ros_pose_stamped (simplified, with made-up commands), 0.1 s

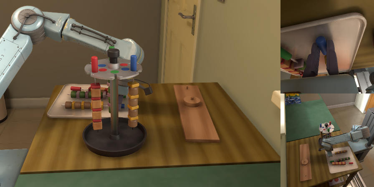R 510 218 23, -18 2 -98, -11 -99 0, 14. Base. Camera 471 -729 510, 11 90 -42, 99 -11 2
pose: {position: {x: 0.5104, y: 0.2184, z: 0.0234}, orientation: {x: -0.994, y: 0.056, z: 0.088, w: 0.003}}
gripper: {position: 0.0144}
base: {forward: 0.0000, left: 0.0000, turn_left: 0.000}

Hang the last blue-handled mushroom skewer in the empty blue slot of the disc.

pose: {position: {x: 0.5103, y: 0.2184, z: 0.0233}, orientation: {x: -0.994, y: 0.059, z: 0.089, w: 0.003}}
gripper: {position: 0.0001}
base: {forward: 0.0000, left: 0.0001, turn_left: 0.000}
